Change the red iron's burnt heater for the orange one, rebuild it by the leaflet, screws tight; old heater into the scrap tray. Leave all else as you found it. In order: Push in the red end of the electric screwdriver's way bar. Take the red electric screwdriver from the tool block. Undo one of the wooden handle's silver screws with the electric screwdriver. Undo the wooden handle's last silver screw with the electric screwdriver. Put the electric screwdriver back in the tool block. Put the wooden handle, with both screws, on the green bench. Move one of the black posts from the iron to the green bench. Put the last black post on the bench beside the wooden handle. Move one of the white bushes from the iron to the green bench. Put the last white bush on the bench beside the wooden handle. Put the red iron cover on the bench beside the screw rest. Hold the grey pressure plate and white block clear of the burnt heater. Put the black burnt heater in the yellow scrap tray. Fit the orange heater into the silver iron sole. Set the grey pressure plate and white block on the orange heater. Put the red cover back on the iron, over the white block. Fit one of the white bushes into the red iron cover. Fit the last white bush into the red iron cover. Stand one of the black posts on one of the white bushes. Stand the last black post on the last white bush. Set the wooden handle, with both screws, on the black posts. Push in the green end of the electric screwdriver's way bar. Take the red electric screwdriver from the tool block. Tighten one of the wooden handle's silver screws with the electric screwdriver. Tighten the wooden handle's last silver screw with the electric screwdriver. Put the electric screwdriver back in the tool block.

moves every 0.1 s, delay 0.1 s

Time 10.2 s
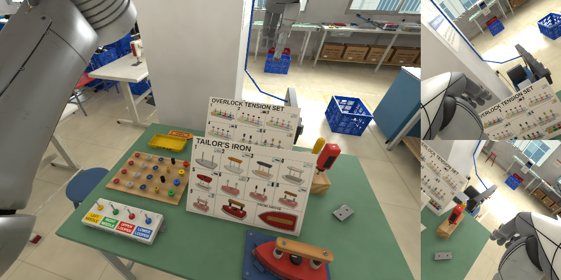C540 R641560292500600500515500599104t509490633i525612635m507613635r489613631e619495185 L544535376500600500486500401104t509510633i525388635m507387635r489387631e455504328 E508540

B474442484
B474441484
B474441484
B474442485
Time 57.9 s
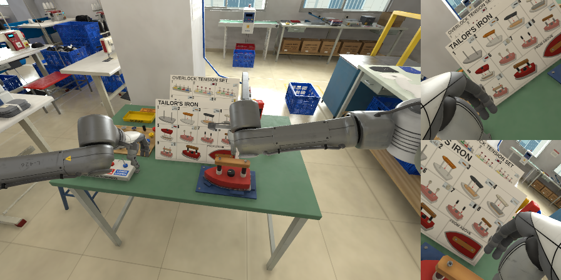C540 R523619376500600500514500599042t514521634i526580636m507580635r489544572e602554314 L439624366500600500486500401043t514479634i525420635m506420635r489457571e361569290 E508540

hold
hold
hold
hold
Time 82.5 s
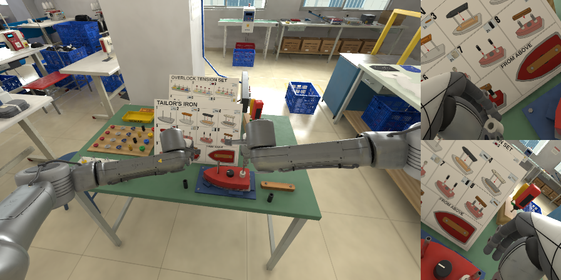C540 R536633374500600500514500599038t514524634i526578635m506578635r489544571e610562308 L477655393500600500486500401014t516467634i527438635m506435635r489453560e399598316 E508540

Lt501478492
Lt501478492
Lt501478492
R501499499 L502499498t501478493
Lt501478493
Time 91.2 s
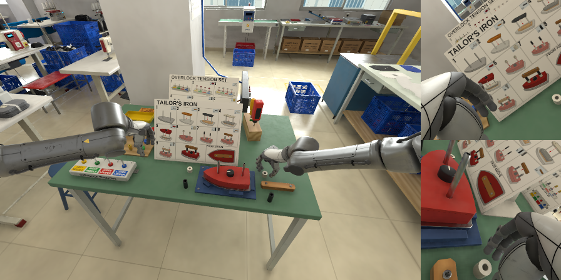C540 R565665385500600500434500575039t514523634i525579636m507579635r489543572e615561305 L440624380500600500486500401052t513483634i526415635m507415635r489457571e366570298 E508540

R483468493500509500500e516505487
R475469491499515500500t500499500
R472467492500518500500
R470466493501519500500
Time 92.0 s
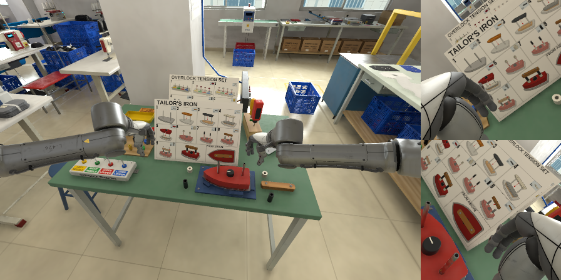C540 R544636381500600500473499596046t513520634i525582636m507582636r489543572e618563302 L440624380500600500486500401052t513483634i526415635m507415635r489457571e366570298 E508540

R468480491500518500500e472496520
R468490491500518499500
R470501492500517499500
R474507493500514500500
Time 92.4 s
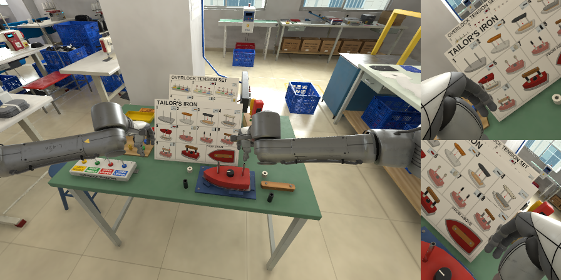C540 R532629378500600500497500600046t514520634i525582636m507582636r489543572e610562308 L440624380500600500486500401052t513483634i526415635m507415635r489457571e366570298 E508540

R481509494499510500500
R488507495499506499500
R495504497500503499500
hold
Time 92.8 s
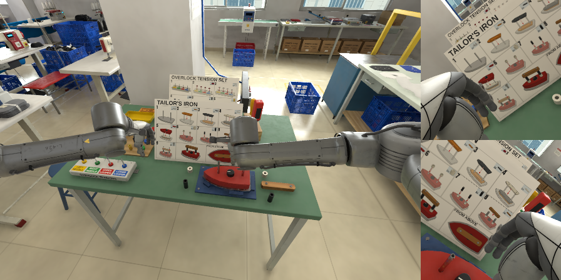C540 R524632376500600500514500599046t514520634i525582636m507582636r489543572e601566312 L440624380500600500486500401052t513483634i526415635m507415635r489457571e367570298 E508540

hold
hold
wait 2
R502498500
hold
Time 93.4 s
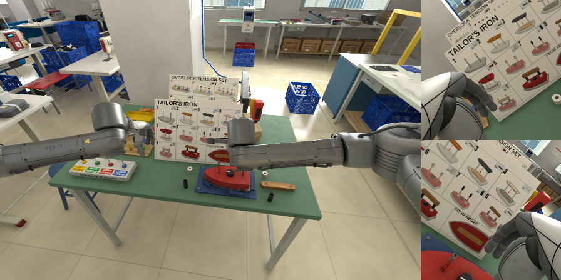C540 R523633376501600500514500599046t513520634i525582636m507582636r489543572e600567313 L440624380500600500486500401052t513483634i526415635m507415635r489457571e366570298 E508540

hold
hold
R501510499
R501521499e497512499
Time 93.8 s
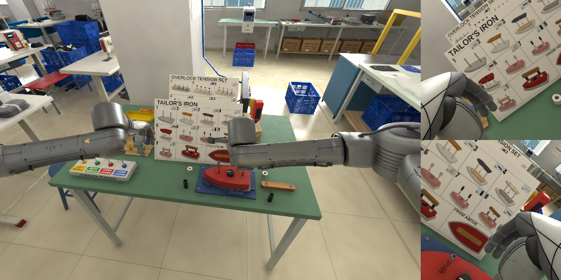C540 R523633376501600500514500599046t514520634i525582636m507582636r489543572e600567313 L440624380500600500486500401052t513483634i526415635m507415635r489457571e366570298 E508540

R501531499e496518498
R501537498e494525497
R501536498e494524497
R501530499t500502500i500498500m500498500e495519497
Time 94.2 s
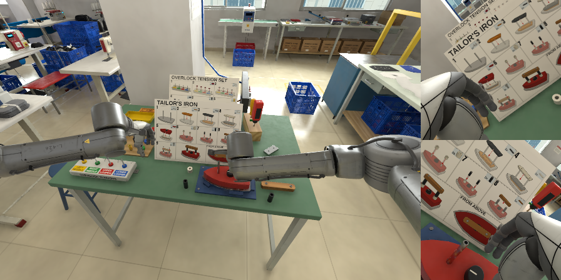C540 R523647376501600499514500599046t513520634i525582636m507582636r489543572e598574312 L440624380500600500486500401052t513483634i526415635m507415635r489457571e367570298 E508540

R501522499t501505500i500494500m500495500e496515497
R501515498m500495500e496511498
R501507498t501504500i500494500m500495500
Rt501504500i500494500m500495500
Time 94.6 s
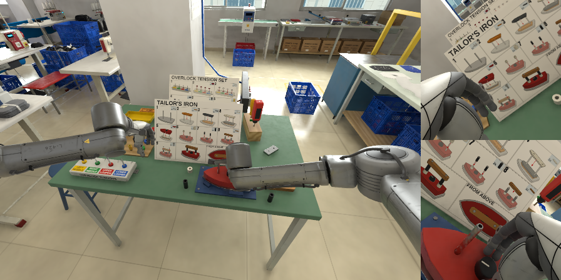C540 R523656376501600500514500599036t514524634i525576636m507577636r489543572e597581311 L440624380500600500486500401052t513483634i526415635m507415635r489457571e366570298 E508540

Ri500494500m500495500
R500499499500500501500t501504500i500494500m500495500
Rt501504500i500498500m500495500
Rt500501500i500498500m500499500
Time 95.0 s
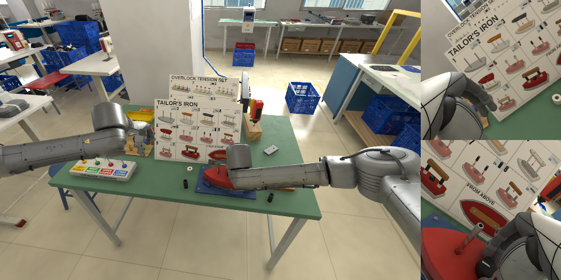C540 R523656376500600500514500599027t515527634i526571636m507571636r489543572e597581311 L440624380500600500486500401052t513483634i526415635m507415635r489457571e366570298 E508540

Rt501511498i499493498m500495498r500501498
Rt502521494i498488496m500490496r500500497
Rt503529490i498485494m499487494r500500497
Rt503528490i498485495r500500497
Rt503528490i498484495m499486494r500500497
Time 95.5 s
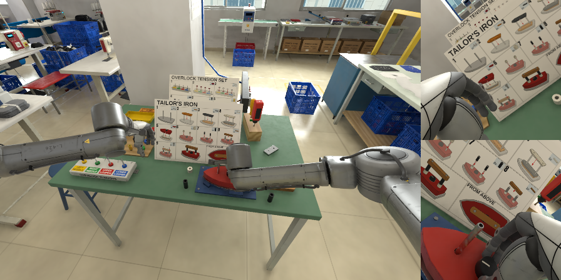C540 R523656376500600500514500599024t515529634i526569635m506570635r489543568e597581311 L440624380500600500486500401052t513483634i526415635m507415635r489457571e366570298 E508540

R501497499t503528491r500500497
R501489499t502528491r500501497
R501479499t502528491r500501497
R501471499t502528490i497484495r500501497
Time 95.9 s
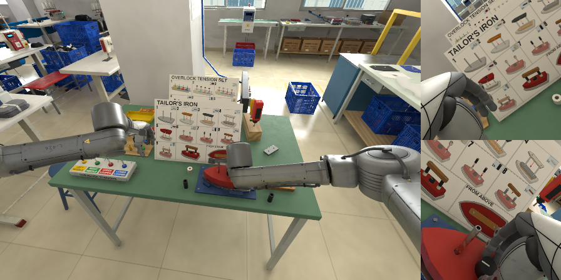C540 R523654376500600500514500599024t515529634i526569636m506569635r489544564e597580311 L440624380500600500486500401052t513483634i526415635m507415635r489457571e366570298 E508540

R501466498t502528490r500501497e502479505
R500463498t502528490e504476504
R501464499t502528490r500501499e502477504
R501465499t502528491r500501499e502479503
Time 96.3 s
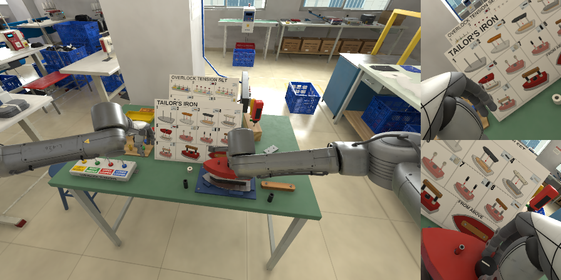C540 R523639376500600500514500599024t515529634i526569636m506569635r489545561e599572312 L440624380500600500486500401052t513483634i526415635m507415635r489457571e366570298 E508540

R501465499t502528490i497483494r500501499e503479502
R505469500t502528490e504480501
R511474501t502528490m501487495
R521482503t502528490
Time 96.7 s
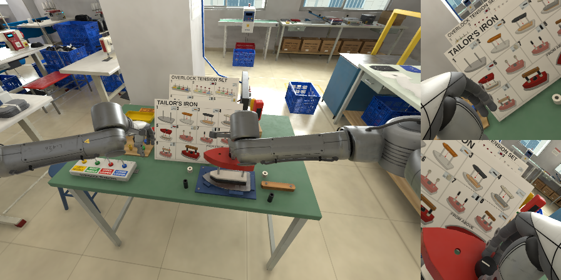C540 R525626377500600500514500599024t515529634i526569636m506569635r489546560e602563313 L440624380500600500486500401052t513483634i526415635m507415635r489457571e367570298 E508540

R531489505t502528490m500487495
R541493507t502528490
R548494509t502528490e527494484
R550495510t502528490e526492484
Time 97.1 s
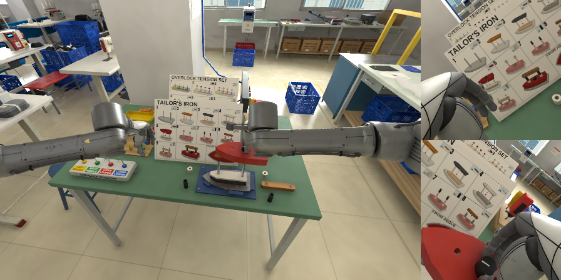C540 R542622380500600500514500599024t515529634i526569636m506569635r489546560e613558306 L440624380500600500486500401052t513483634i526415635m507415635r489457571e366570298 E508540

R548497510t502528490e523494484 Le502500503
R544503512t502528490e519500485
R539509516t502528490e511503491
R534520518t502528490
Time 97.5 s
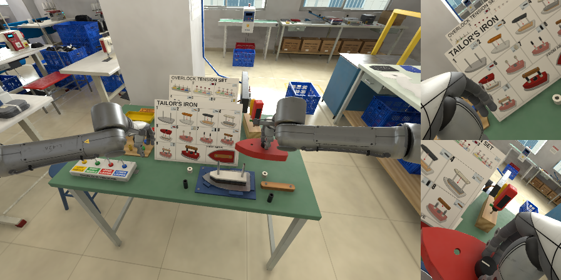C540 R560624386500600499514501599024t515529634i526569636m506569635r489546560e622558300 L440624380500600500486500401052t513483634i526415635m507415635r489457571e366570298 E508540

R529525521t502528490
R525531523t502528490
R522534524t502528490
R519533522t501528490
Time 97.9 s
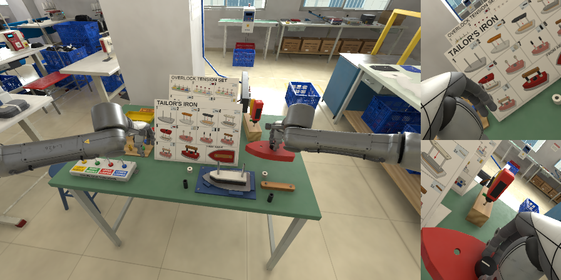C540 R572637396500600499514501599024t515529634i526569636m506569635r489546560e620565300 L440624380500600500486500401052t513483634i526415635m507415635r489457571e366570298 E508540

R516529519t501528490e485518509
R512522513t501528490
R507513509t501528490
R504506504t501528490
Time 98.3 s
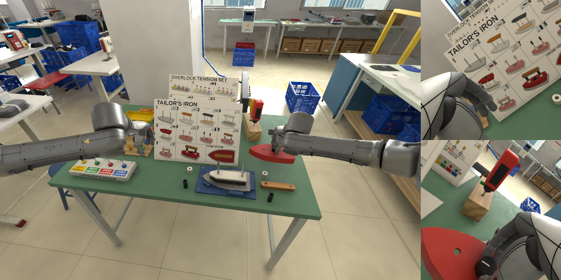C540 R578647403500600499514501599024t515529634i526569636m506569635r489546560e616570302 L440624380500600500486500401052t513483634i526415635m507415635r489457571e366570298 E508540

Rt501528490
Rt501528490
Rt501528490
R500500498501500500500t501528490
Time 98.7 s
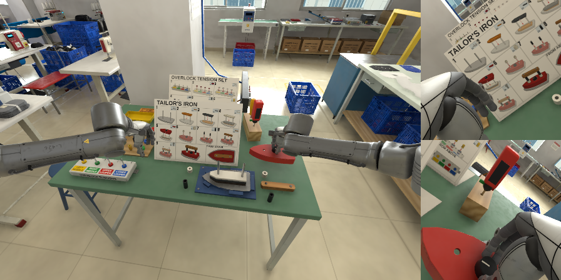C540 R578648403500600500514500599024t515529634i526569636m506569635r489546560e616571302 L440624380500600500486500401052t513483634i526415635m507415635r489457571e366570298 E508540

R500509498t501528490
R501518499502500500500t501528490
R500525499t501528490
R501527499t501528490
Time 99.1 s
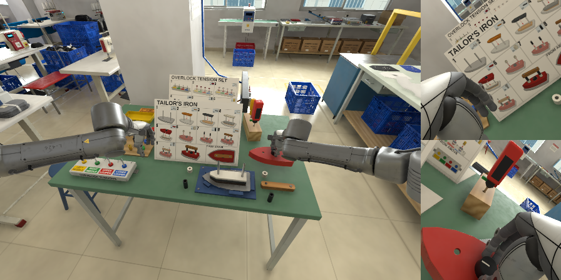C540 R578653404500600501514499599024t515529634i526569636m506569635r489546560e615574302 L440624380500600500486500401052t513483634i526415635m507415635r489457571e366570298 E508540

R500522499t501528490
R501515498t501521493i498487496m500490496
R500506498t500507498i499496499m500497499
Rt500499500i500501500m500501500
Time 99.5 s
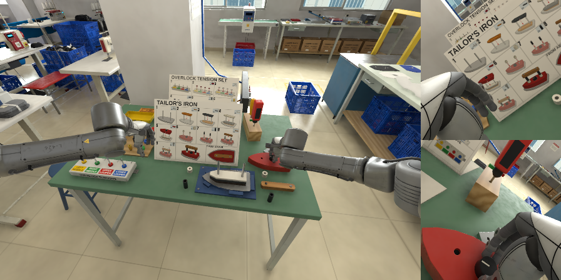C540 R578663403500600502514498599025t515528634i526569636m507569635r489546560e612582301 L440624380500600500486500401052t513483634i526415635m507415635r489457571e366570298 E508540

hold
Ri500501500m500501500
Rt500500499m500501500
Rt500498500i500503500m500503500
Rt499494500i499508500m500507500r500499503
Rt499492500i500510499m500509499r500499506
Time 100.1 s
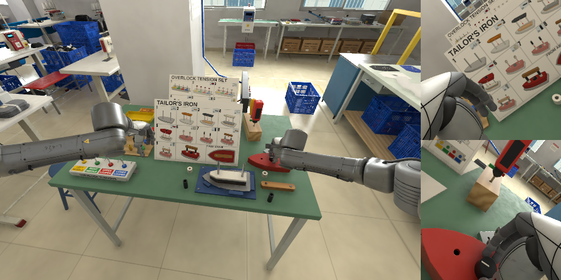C540 R578662404500600502514498599030t515526634i526572636m506572636r489546560e613582302 L440624380500600500486500401052t513483634i526415635m507415635r489457571e366570298 E508540

Rt499494500m500508499r500499506
Rt500498500m500504500r500499506
Ri500501500r500499505
Rr500499504
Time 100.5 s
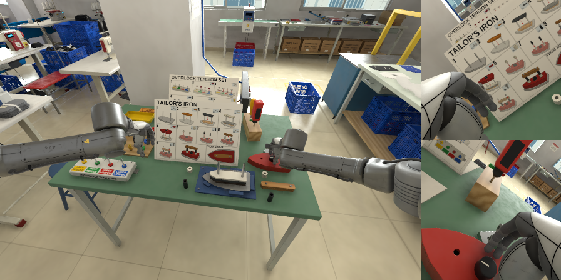C540 R578662404500600502514498599047t513519634i526582635m507582635r489545568e613582302 L440624380500600500486500401052t513483634i526415635m507415635r489457571e366570298 E508540

Rr500499502
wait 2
R500498499
R500491499e499492503
R500483498
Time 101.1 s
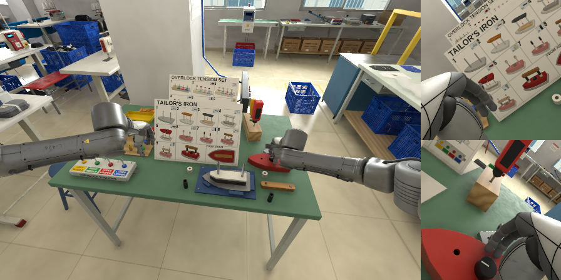C540 R578662404500600502514498599047t513519634i526582635m507582635r489543571e613580302 L440624380500600500486500401052t513483634i526415635m507415635r489457571e366570298 E508540

R499476497
R496472496t500498500i500502500m500502500
R488474492t499495500i500506500m500506500
R477478488t499491500i500509500m500509500
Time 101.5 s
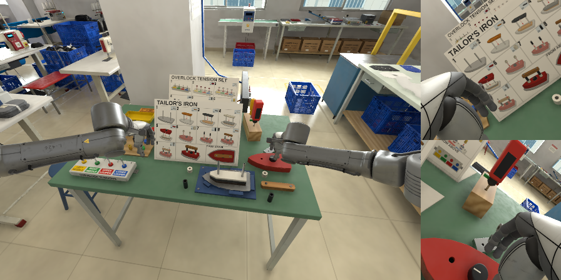C540 R576652403500600502514498599049t513518634i526583635m507583635r489543571e616574302 L440624380500600500486500401052t513483634i526415635m507415635r489457571e366570298 E508540

R468479483e496489506
R461478479499500500500
R458477478
R456477478
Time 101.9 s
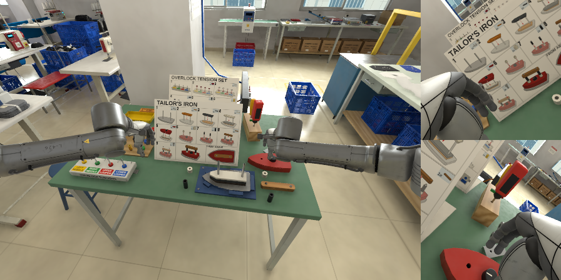C540 R564644397500600502514498599064t512511634i526591635m507591635r489543571e616571303 L440624380500600500486500401052t513483634i526415635m507415635r489457571e366570298 E508540

R456478477
R456479477e483490513
R455484477498500500500
R456488477
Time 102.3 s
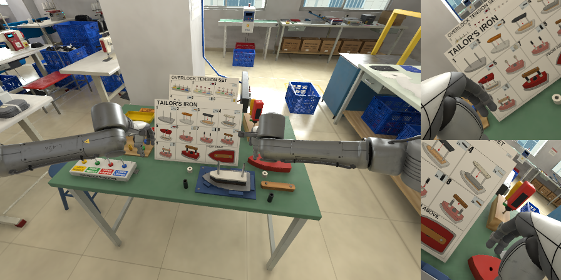C540 R545635387500600502514498599065t512510634i526591635m507591635r489543571e611568306 L440624380500600500486500401052t513483634i526415635m507415635r489457571e366570298 E508540

R458495478
R464499481
R473501485e481502509
R482501490
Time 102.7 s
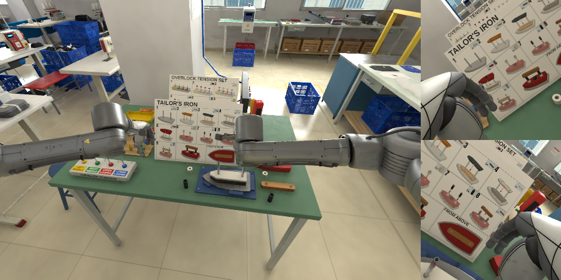C540 R527632379500600501515499599065t512510634i526591635m507591635r489543571e602568311 L440624380500600500486500401052t513483634i526415635m507415635r489457571e367570298 E508540

R491501494
hold
hold
hold
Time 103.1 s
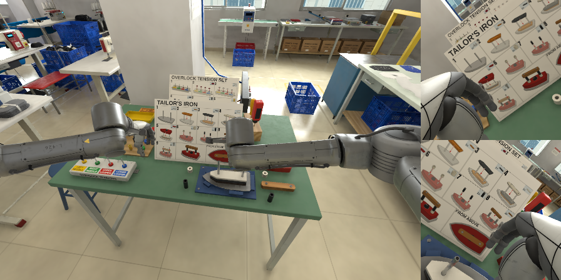C540 R522633376500600500515500599065t512510634i526591635m507591635r489543571e599568313 L440624380500600500486500401052t513483634i526415635m507415635r489457571e367570298 E508540

R501508499
R501519499
R501529499
R502534499
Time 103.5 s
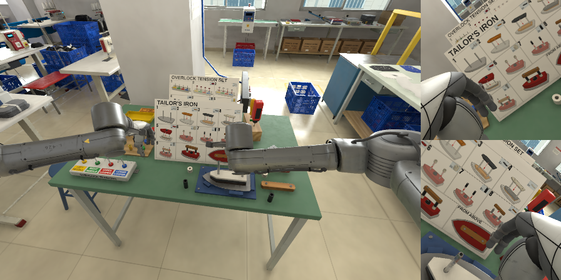C540 R522640377500600500514500599065t512510634i526591635m507591635r489543571e598574312 L440624380500600500486500401052t513483634i526415635m507415635r489457571e366570298 E508540

R502538499e494524496
R501538498e492521497
R501532499
R501527498500499500500t500503500i500498500m500498500
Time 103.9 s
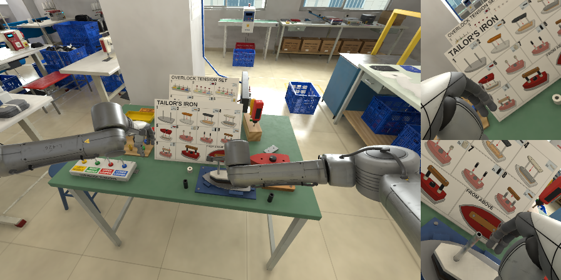C540 R522655376500600500514500599065t512510634i526591635m507591635r489543571e596581311 L440624380500600500486500401052t513483634i526415635m507415635r489457571e366570298 E508540

R501519499t501506500i500494500m500495500
R501513499
R501506498t501505500i500495500m500495500
Rt501504500i500495500m500495500
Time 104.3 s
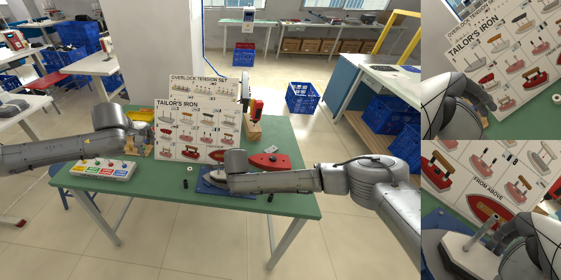C540 R522663377501600500514500599054t513516634i526586635m507587635r489543571e594587310 L440624380500600500486500401052t513483634i526415635m507415635r489457571e366570298 E508540

Ri500495500m500495500
Rt501503500i500495500m500495500
Rt500499500i499500500m500499500
R500499499t501511498i499495499m500495498r500500499
Rt502524495i499489498m500490497r500500497
Rt503531492i499485497m500486495r500500497
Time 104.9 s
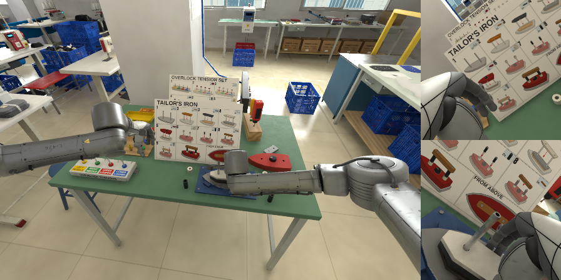C540 R522663376500600500514500599046t514520633i526581635m507582635r489543570e594587310 L440624380500600500486500401052t513483634i526415635m507415635r489457571e366570298 E508540

Rt502530492m500486496r500500497
Rt502531492i498484497m499484496r500500497
Rt502530492r500500497
R501497499t502530492r500501497
